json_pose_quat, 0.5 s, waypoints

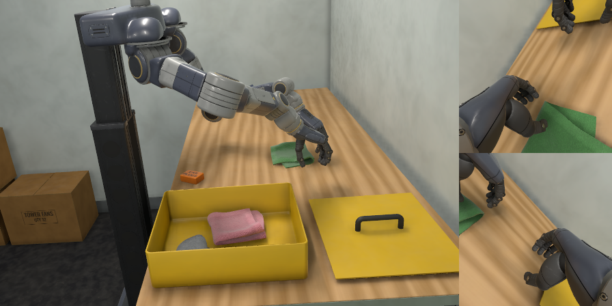R 532 -148 91, 3 1 -100, 97 24 4, 46, tips 15 17 124, 21 78 125, 4 77 125, -13 77 122, -28 80 110. L 557 49 58, -3 2 -100, -85 53 4, 47, tips 15 -16 124, 21 -78 126, 4 -78 126, -12 -78 121, -28 -80 109. Base. Camera 325 -1381 639, -4 93 -38, 100 1 -8
{"right": {"position": [0.532, -0.148, 0.091], "rotation": [0.010, 0.616, 0.788, 0.014], "gripper": 0.046, "thumb": [0.015, 0.017, 0.124], "index": [0.021, 0.078, 0.125], "middle": [0.004, 0.077, 0.125], "ring": [-0.013, 0.077, 0.122], "little": [-0.028, 0.080, 0.110]}, "left": {"position": [0.557, 0.049, 0.058], "rotation": [0.010, 0.485, -0.875, -0.017], "gripper": 0.047, "thumb": [0.015, -0.016, 0.124], "index": [0.021, -0.078, 0.126], "middle": [0.004, -0.078, 0.126], "ring": [-0.012, -0.078, 0.121], "little": [-0.028, -0.080, 0.109]}, "base": [0.000, 0.000, 0.000]}

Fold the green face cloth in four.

{"right": {"position": [0.532, -0.148, 0.090], "rotation": [0.010, 0.615, 0.788, 0.015], "thumb": [0.015, 0.016, 0.124], "middle": [0.004, 0.078, 0.125], "ring": [-0.013, 0.078, 0.122], "little": [-0.027, 0.080, 0.109]}, "left": {"position": [0.562, 0.045, 0.027], "rotation": [0.019, 0.513, -0.858, -0.036], "thumb": [0.015, -0.015, 0.124]}}
